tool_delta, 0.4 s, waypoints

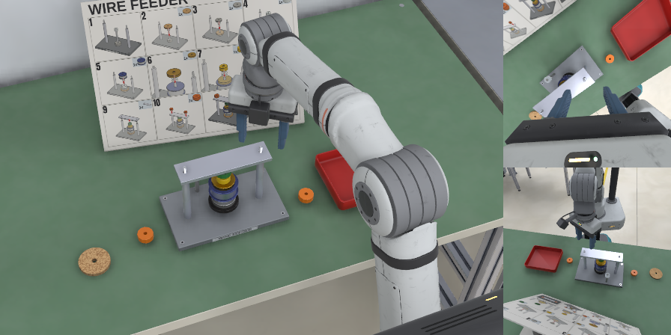R 39 1053 964, 1 100 0, 98 -1 -22, 59. Camera 2099, 1 76 65, 100 -2 0

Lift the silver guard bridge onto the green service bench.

R472433525500500604500
